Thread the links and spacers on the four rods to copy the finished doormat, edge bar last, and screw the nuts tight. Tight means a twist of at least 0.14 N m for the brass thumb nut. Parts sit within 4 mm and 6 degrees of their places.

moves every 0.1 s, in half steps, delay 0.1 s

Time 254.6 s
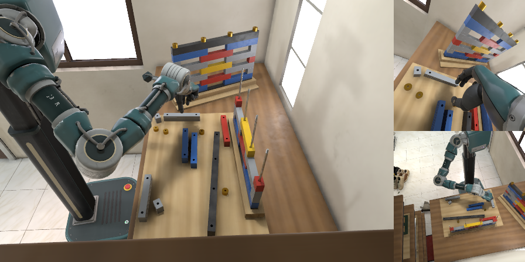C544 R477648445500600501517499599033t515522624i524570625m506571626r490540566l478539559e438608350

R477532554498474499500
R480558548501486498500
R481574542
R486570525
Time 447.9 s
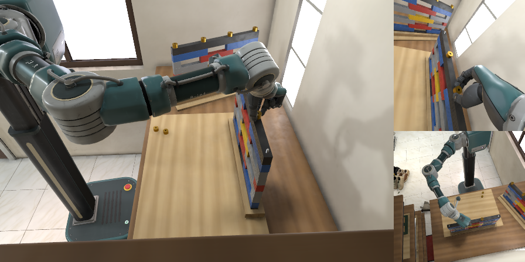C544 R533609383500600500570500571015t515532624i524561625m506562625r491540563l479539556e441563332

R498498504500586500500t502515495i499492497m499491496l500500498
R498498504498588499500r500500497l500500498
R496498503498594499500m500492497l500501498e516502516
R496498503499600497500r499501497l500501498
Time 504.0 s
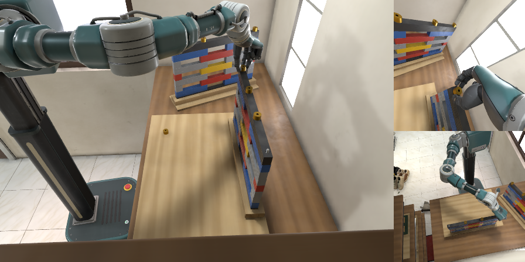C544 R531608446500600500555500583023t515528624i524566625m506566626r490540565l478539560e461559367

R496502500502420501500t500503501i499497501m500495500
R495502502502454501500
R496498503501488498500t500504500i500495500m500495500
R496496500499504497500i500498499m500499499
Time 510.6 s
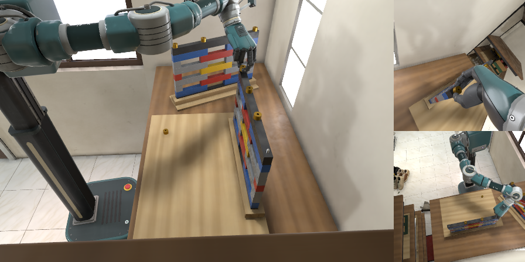C544 R531609446501600499547499412015t514532624i524562625m506563625r490542556l478542551e464560406

R493498501499436502500t501498500i500502500m500501500e507488426
R496498500500406500500
R496498500502398501500t500499500
R496500500501398503500
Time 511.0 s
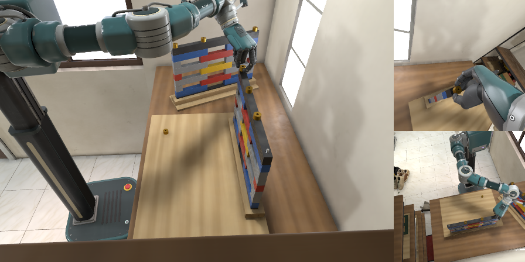C544 R531609446501600499581499442019t515530624i524564625m506564625r490541557l478540552e465558387

R496500503499398502500t500499500m500501500r500499502l501500502e489502407
R496500503500398500500l501499503
R497500501502398501500i500501500
R496502498502402501500t500499500r500500502l501499502
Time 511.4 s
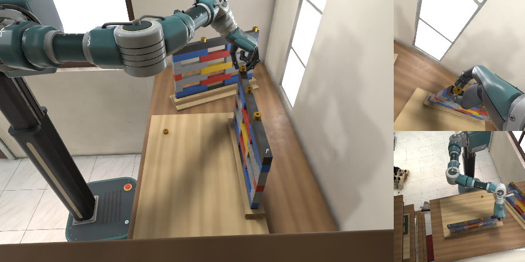C544 R530609446501600499599499511020t515529624i524564625m506565625r490540559l479540554e462559370

R498498499502408501500l500500502
R499498502502412501500r500500502l500500502e495520481
R501498503502414501500r500500502
R500500500502414501500
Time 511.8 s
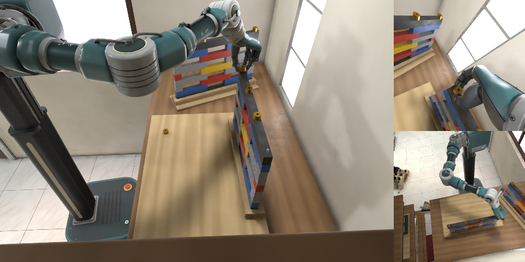C544 R531608446501600499572500569022t515529624i524565625m506565625r490540561l478539556e461563365

R497500501502412501500r500501503l500500502
R497500501502412501500m501499500r500501504l500500503
R496500503502438501500t500503500i500496500m501495500
R496500503500474500500
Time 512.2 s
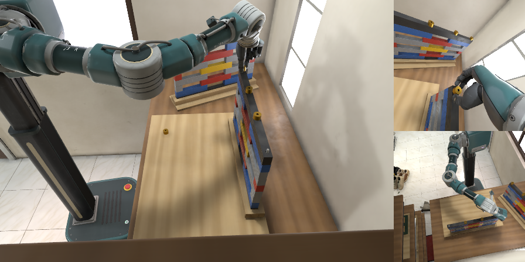C544 R531608446500600501520499598021t515529624i524565625m506564625r490540565l478539559e463568374

R496498500498498499500t500499500m500497500
R496498500498508499500t501504499i499500500m499499499l501500499
R497500501500534500500t501511497i499498499m499495497r500500497l501500498
R497500501500566500500t502516495i499495498m499492496l501500497e491484454
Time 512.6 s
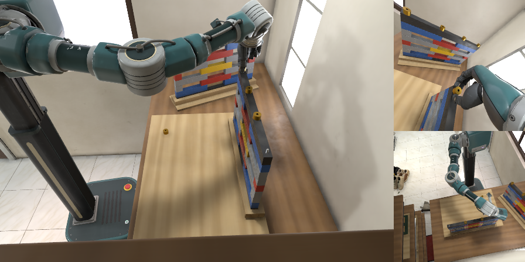C544 R531609446500600500519500598017t515530624i523562625m506562625r490540566l479539559e463568372

R496498500498584499500m500493497r500500497
R496498503499586497500t501512497r500500497l500500497
R495498504501588498500t501513497i499493498m500491497
R495498504501592498500r500500497l500500498e503492506
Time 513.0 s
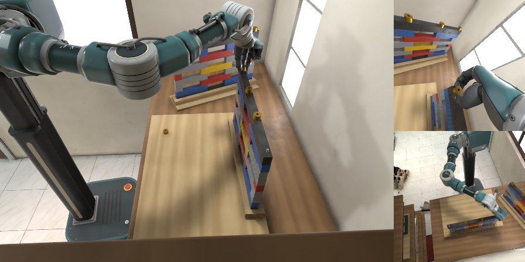C544 R531609446501600500570500572015t515532623i523561624m506562625r491540561l479539556e461562365

R496498503500596500500t501514496r500500497l500501498
R498498504500598500500l500501498
R498498504498600499500r499501498l500501498
R498498504498600499500e516488579
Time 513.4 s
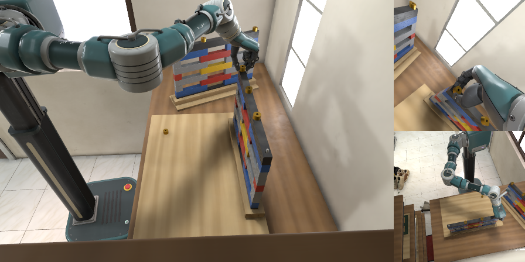C544 R531609446500600500599500513014t515532624i523561625m506562625r491540558l479540553e463561372

R498498504498600499500
R496498503500600500500i499494498r500501499l500501499e510488602
R496498503500602500500
R496498503498602499500
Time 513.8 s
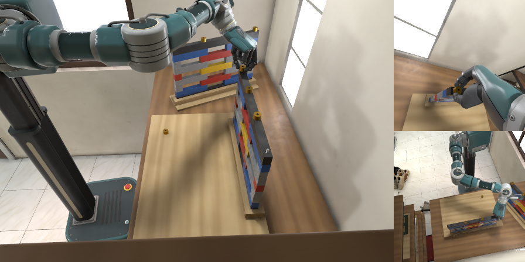C544 R531609446501600500584500445014t515532624i524561625m506562625r490542557l478541552e465559391

R496498503497590501500t500509498i499496499m500494498
R495498502499554502500t500502500i500499500m500499500e489502574
R493498501500522500500t500499500i500501500m500501500
Rt501498500i500501500
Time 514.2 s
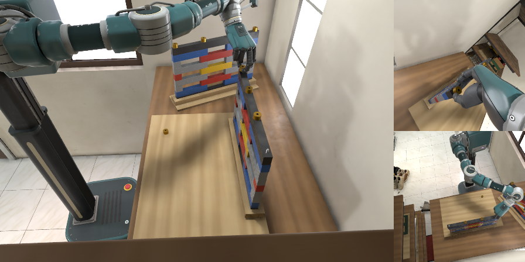C544 R531609446500600499546499411016t514531624i524561625m506563626r490542557l478542551e464559406

Rt501498499i500502499m500501499
R496500503i500502500
Rm500501500
R496500503500488500500
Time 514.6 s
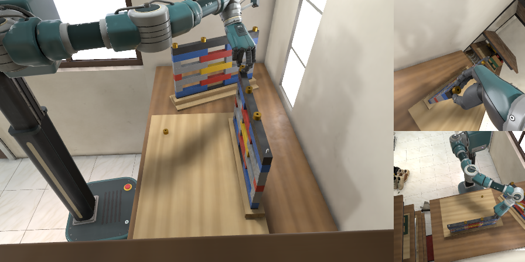C544 R531609446500600499545499411020t515529623i524564625m506564625r490542557l478542551e464560406

R497500501502454501500
R498498499504422502500
R496498498504404502500e504490390
R496498500502400501500i500499500m500501500r500500501l500499501
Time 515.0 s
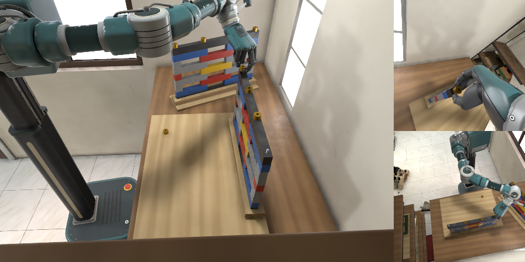C544 R531609446500600500575501434021t515529623i524564625m506565626r490542557l478542551e465558390

R497498501500398500500t500500501i499500500r500498503l500498503
R498500504500398500500t500499501i500501500r500499506l500499503
R497498501502398501500r500499505l500500503
R497498501502398501500r500500504l500500503
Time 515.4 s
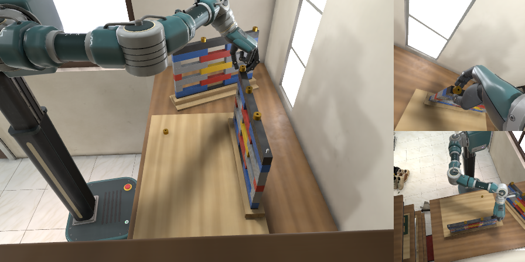C544 R531609446499600499600501500022t515528624i523565625m506566626r490540561l478540554e463560372

R498498499502402501500e489514453
R500498500503406499500r500500502
R499498502503410499500i500501500r500500502l501500502
R499502502502410501500r500500502
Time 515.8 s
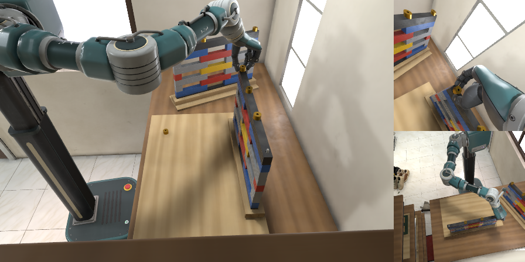C544 R531609446499600499577501563023t515528624i524565625m506566626r490540564l478540557e461564365

R499500502502410501500
R499498502502408501500l500499501
R497498501500426500500t500505500i500496500m500494499
R496498503500460500500
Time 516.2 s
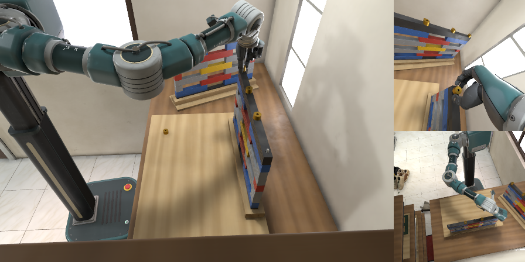C544 R531608446499600500525500597023t515528624i524566625m506566626r490540566l478539559e463568375

R495500502500490500500i500496500m500496500
R496498500500504500500t500503499i500501500
R497500501498522499500t501509497i499498499m500496498r500500498l501500499
R497500501498552499500t501512497i499496499m500494497r500500497l501501497e490488456
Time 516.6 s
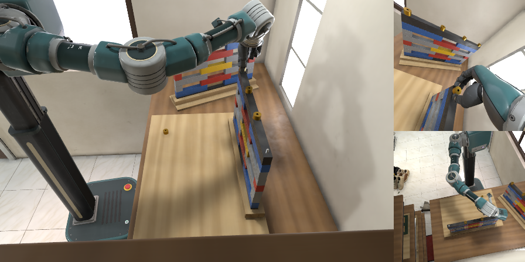C544 R531609446499600500518500598017t515531624i524563625m506562626r490540566l478539559e463568374

R496498503499578497500t501507498i500498499m500496498r500500497
R495498502501588498500t501508498i500498499r500500497l501500497
R495498504501588498500t501510497i499496499m499494497r500500497l500500498
R497498505500590500500t502512497m499493497r500500497l500500498
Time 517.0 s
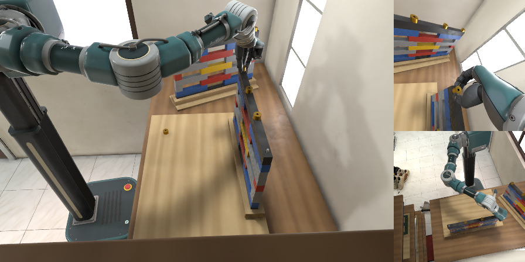C544 R531609446499600500565501576015t515532624i524562624m507562625r490540562l479540556e461563365

R497498505500594500500t502514496i499494499m499492497r500500497l500500498e506496517
R498498504501596498500t502515495i499494498r500501497l500501498
R498498504501598498500t502515495i499493498m500491496l500501498
R498498504500600500500r500501498l500501498
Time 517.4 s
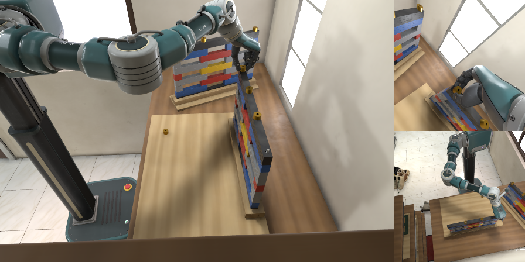C544 R531609446500600501598500520014t514533624i523562625m506562625r490541558l479541553e462562371

R498498504500602500500e516490587
R498498504498602499500
R496498503497602501500r499501499l500501499e506486606
R496498503499602502500
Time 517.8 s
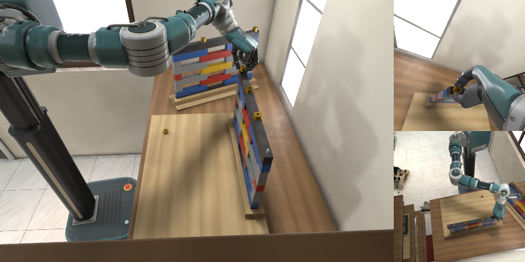C544 R531609446501600501587500451014t514533624i523561625m506561625r490541557l478541551e465560389

R496496503499598502500t503513496i499494498m500492497
R495498502499570502500t501506499i500498499m500497499
Rt500499500i500501500m500500499r501499501l500499501
R493498501500478500500t500499500i500501500m500501500
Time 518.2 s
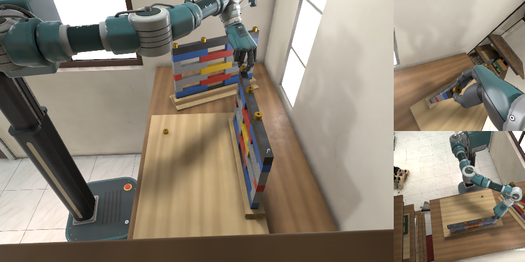C544 R532609446501600501547501412015t514532624i524562625m506562625r490542556l478542551e464560404

R495498502499432502500t500498500i500502500m500501500e507492426
R496498500499406502500t500498500m500501500
R496500500499400502500e498492396
R495502502502398501500
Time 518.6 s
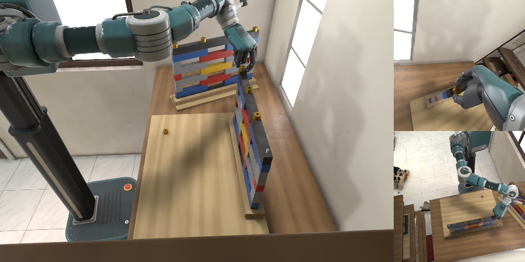C544 R531609446500600500582500443020t514529624i524564625m506564625r491541557l478541552e465559386

R496500503502398501500m500501500r500500502l501500501
R497498501502398501500t501499500
R497500501500398500500i500501500r500499503l500500502
R497500501502400501500r500498503l501497503
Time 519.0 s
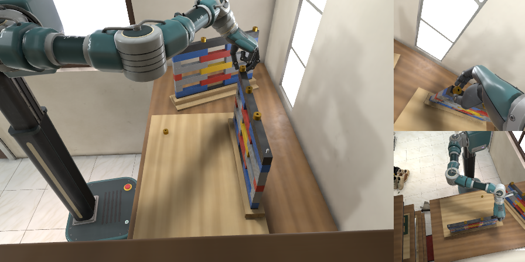C544 R531609446499600500599501512021t514529624i524564625m506565625r491541559l478541553e462561370

R497498501502404501500r500498503l501498504e492512468
R500500500502408501500m500501500r499500502
R499498502502412501500r499500502l500500502
R499500502502412501500l500500502
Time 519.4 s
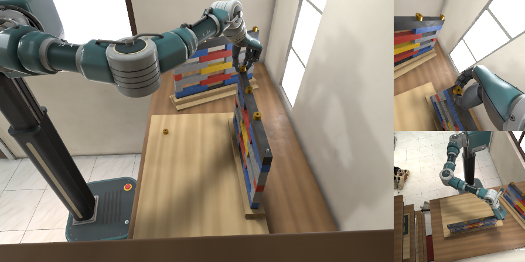C544 R531609446499600499570501572022t515528624i524565625m506566625r490539563l479539557e461565366

R499498502502410501500r500500502
R497500501502416501500t500503500i500498500m500497500r500501503l500500502
R496500503500448500500t500504500i500497500m500495500
Rt500504500i500496500m500495500r500501501
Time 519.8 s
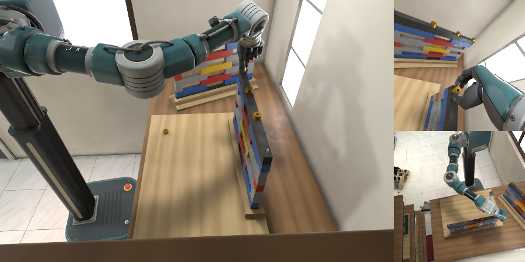C544 R531609446499600500518500598020t515529624i524564625m506564625r490539566l479539559e463569376

R496498500500502500500t500501500i500501501m500499500
R496498500500514500500t500505499i499500500m500499499r500501499
R496500503498542499500t501511497i499497499m500496498r500500497l501500498e493492467
R496498503498572499500t502514496i499494498m500493497
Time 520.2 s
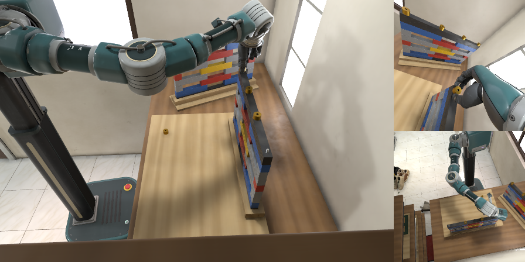C544 R531609446499600500522501598017t515531624i523563625m506563625r490540565l479539559e463568372

R496498503501586498500t502514495r500500497l501500497
R496498503501588498500t502515495i499493498m499491496r500500497
R495498504501590498500t502515495r500500497l501500497
R497498505500594500500r500500497
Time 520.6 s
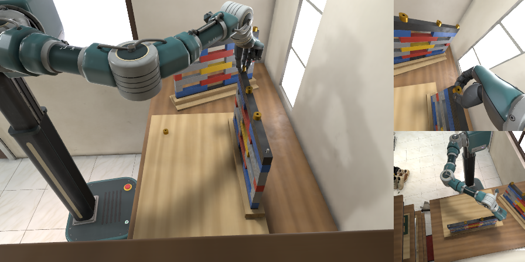C544 R531609446499600500573501568014t515533624i523562625m506562625r490540562l479539556e461563365

R498496504500596500500i499493498r500500497l500500498
R498498504500602500500r500501497l500500498
R498498504498608499500
R498496504498614499500
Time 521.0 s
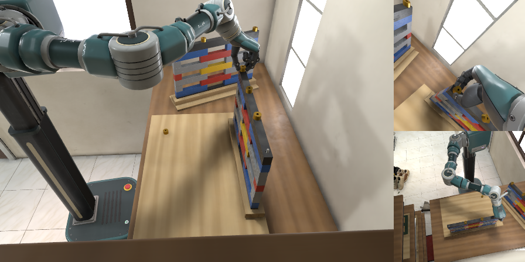C544 R531609446499600501600501506014t515533624i523562625m505562625r490540558l479539553e463560374

R498496504498618499500r499501499l500501499e513494612
R496498503498618499500
R496496503498618499500
R494496503499594502500t501508498i500496499m500496499
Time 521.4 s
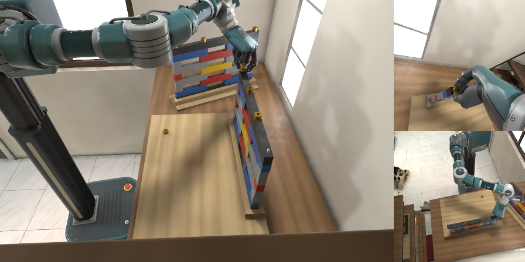C544 R531609446501600501572500431014t515533624i523562625m505562625r490541557l479540552e465560397

R492498502499552502500t499500500i500499500m500499500r501500500l500499500
R493498501499518502500t500499500i500501500m500501500
Rt501498500i500502500m500501499
Ri500502500m500501499
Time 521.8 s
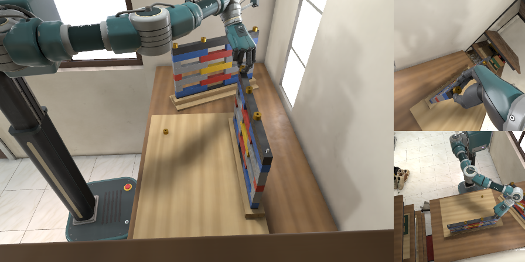C544 R531609446501600501546500411018t514530624i523563625m505563625r491541557l478539552e464561405

hold
R496498503500500500500
R496498503500478500500e502490476
R497498501500440500500
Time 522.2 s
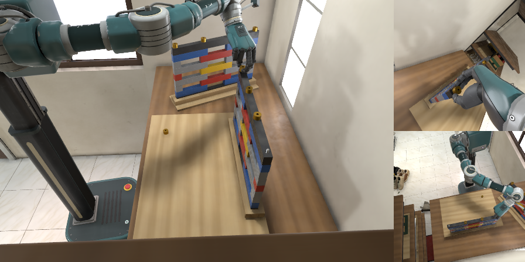C544 R531609446500600501546500411019t515530624i524564625m505564625r491541557l478539552e464560404

R496498498502412501500
R496500498502400501500
R497498501500398500500t500499500m500501500r499499502l501500502
R496500503500398500500e489500407
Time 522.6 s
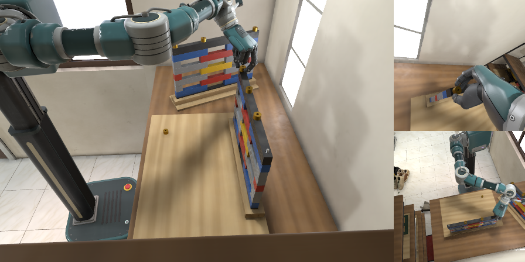C544 R531609446500600501589501455020t515530624i524564625m505564625r491541557l478539552e464559383

R496500503502398501500
R496498500502398501500r500500502l500500502
R498498499502400501500t500499500i500501500m501500500
R497500501500404500500r500500502l500500502
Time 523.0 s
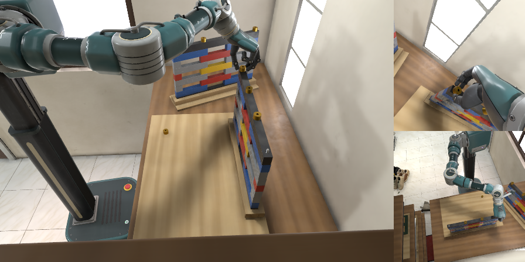C544 R531609446499600500597501525021t515529624i524564625m505565625r490540560l479539555e462561368

R499500502502408501500r500500502l501499502
R499498502502410501500r500500502l500500502e501520503
R500498500502412501500r500500502l500500502
R499498502502410501500r500500502
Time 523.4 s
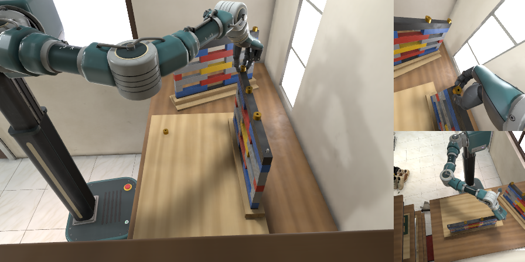C544 R531609446499600499561501579022t515528624i524565625m506565625r490540563l479538557e461565367

R496500503502412501500t500501500i500498500r500500503l501500502
R496500503503438499500t500504500i500495500m500496500
R496500503501474498500
R496498500498498499500t500499500m500496500
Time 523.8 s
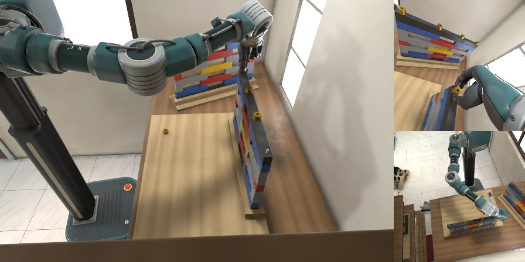C544 R531609446499600500515500599018t515529624i524562625m506563625r490540566l479538559e463569376

R496498500498508499500t500504499i500498499m500500499
R497500501500534500500t501511497i499495498m500497498r500500497l500501498
R497500501500566500500t501512497i499495498m500496498l501500497
R496498503500586500500r500500497l501500497e487478449
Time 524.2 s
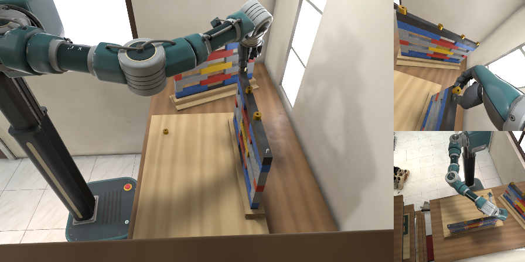C544 R531609446499600500531501595015t515531624i524561625m506562624r490540564l479539558e462568370

R496498503499590497500t502510497i499494498r500500497l501500497
R498498504501590498500t502512496i499493498m499494498r500500497
R498498504500592500500t503513496i499492498r500500497l500500498
R498498504500596500500r500500497l500500498
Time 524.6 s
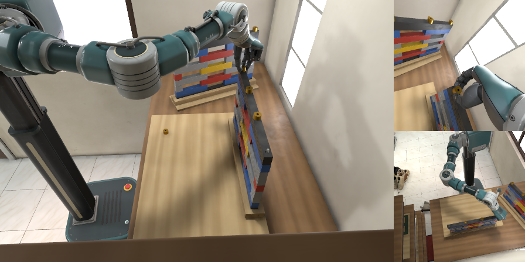C544 R531609446499600500581500559014t514532623i524561625m506562624r490540560l480539555e461562366

R498498504500600500500t503514496i498491497m500493498l500501498
R498498504501606498500r500501498l500501498
R498498504498614499500
R498498504498616499500e515496609
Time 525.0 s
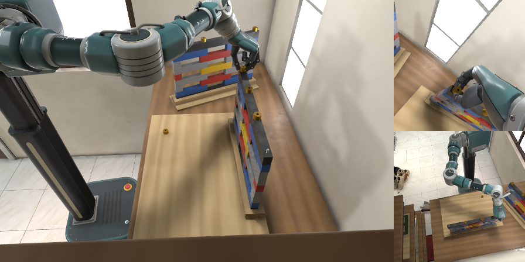C544 R531609446499600501600501490014t515532624i524560625m506561625r490541558l479540552e464560378

R496498503498618499500t503516495r499501499l500501499
R496498503500618500500
R494498503499600502500t502509498i499495499m500497499
R494498503499560502500t500501500i500499500m500499500r501500500l500499501
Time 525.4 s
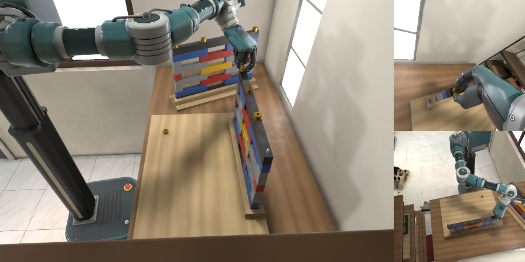C544 R532609446501600502561501420014t514532624i524560625m506561625r490542557l478541551e464561401

R495498502499508502500t500499500i500501500m500501500r501499501
R496498500500454500500t501498500
R496500500500416500500t501498499i500502499m500501499
R496500500501400503500t500498500
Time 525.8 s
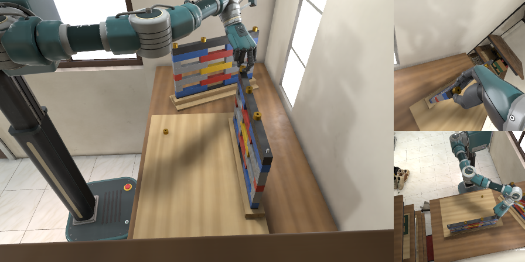C544 R531609446501600501565500424018t514530624i524562625m506563625r491541557l478540552e465561394

R495500502501398503500
R496500503502398501500
R496500503500398500500i500502500m500501500r500500503l501500502
R497500501500398500500
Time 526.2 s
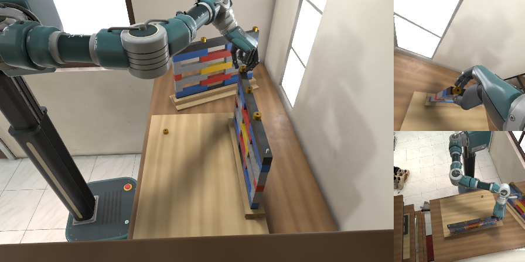C544 R531609446499600500599501486021t514528624i524564625m506564625r491541558l478540552e463563375

R497500501502400501500t501500501i500501501m500502501r500499503l500501504
R497500501501404503500i500501501r500498503l500500503e490492460
R499498502502408501500t501500500r499500502l500500503
R500494500502410501500r499500502
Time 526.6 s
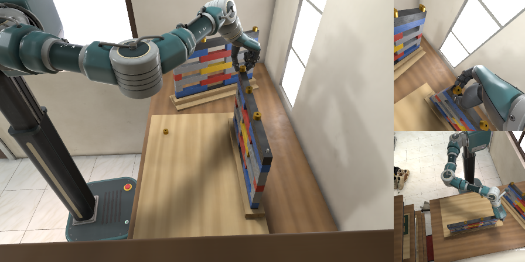C544 R531609446499600499585501553023t515528625i524566625m506566625r491539562l479540556e461563366

R497498501502410501500r500500502l500500502
R499500502502410501500r500500502
R499500502502410501500i500499500m500499500r500501503l500499502
R498498504502432501500t500505500i500495500m500495500
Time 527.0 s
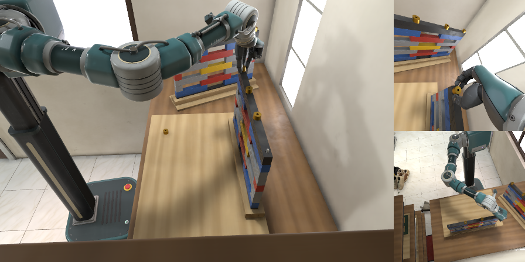C544 R531609446499600499537501593023t515528624i524566626m506566625r490539565l478540559e463568372

hold
Rt500502500
R496498500500504500500t500504499i499499499m500499499r500500499l501500499
R497500501500528500500t501510497i499496498m500496498r500500497l501500497
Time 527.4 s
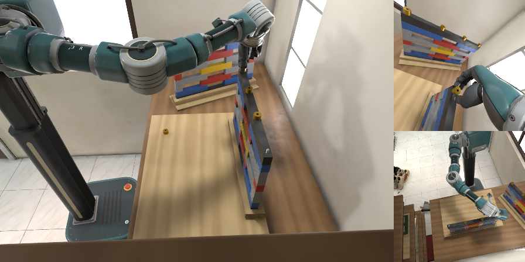C544 R531608446499600500516500599017t515530625i524562626m506562626r490540566l478539560e463569376

R497500501498562499500t502516494i499493497m500493496e490486451
R496498500499584497500t502516495r500500497l501500497
R495498502501590498500t502516495i498492498m500492497r500500497l501500497
R495498504501590498500t502515496r500500497
